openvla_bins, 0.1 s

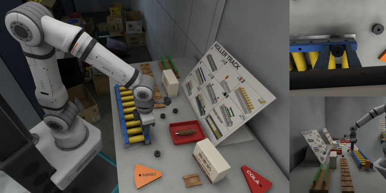R 2 133 755, 1 72 69, 27 66 -70, 33. Base. Camera 683, -1 -72 -69

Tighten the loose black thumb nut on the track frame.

128 128 128 128 100 101 76 128 128 128
